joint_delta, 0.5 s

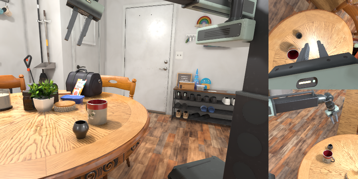R joints -93 291 0 -69 90, 0 901 360, -2 36 -93, -5 93 36, 29. Torso joints 859. Camera -591 938 300, 89 -41 -19, -41 -91 3

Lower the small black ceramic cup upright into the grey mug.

T445
